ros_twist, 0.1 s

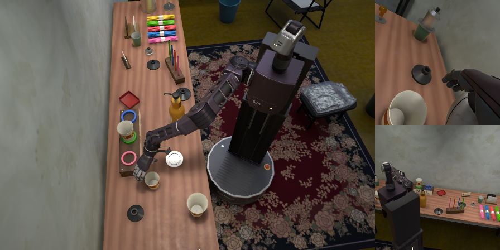R 573 -359 952, 0 0 -100, 100 -8 0, 81, tips 13 -22 96, 18 101 97, 4 102 98, -11 102 95, -24 99 77. Base. Camera 907 43 2160, -46 -26 -85, -48 88 -1

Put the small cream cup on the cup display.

twist: {linear: {x: 0.020, y: 0.037, z: -0.084}, angular: {x: 0.01, y: 0.02, z: 0.08}}
gripper: {position: 0.081}
thumb: {thumb_x: 0.000, thumb_y: 0.000, thumb_z: 0.000}
index: {index_x: 0.000, index_y: 0.000, index_z: 0.000}
middle: {middle_x: 0.000, middle_y: 0.000, middle_z: 0.000}
ring: {ring_x: 0.000, ring_y: 0.000, ring_z: 0.000}
little: {little_x: 0.000, little_y: 0.000, little_z: 0.000}
cmd_vel: {linear: {x: 0.000, y: 0.000}, angular: {z: 0.00}}
